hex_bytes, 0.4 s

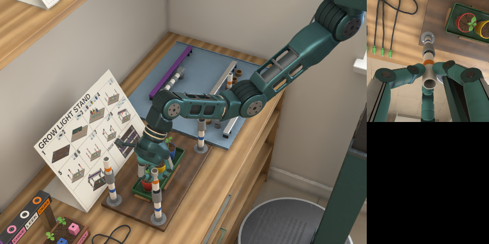R -89 1070 840, 1 100 1, 66 -1 75, 15, tips 0 -13 152, 15 8 152, -15 9 152. Base. Camera 1327, 0 71 70, 100 0 0

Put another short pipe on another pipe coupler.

7F480186F7EE7EB800FFB8007F48038008008008087FC7EC800800800
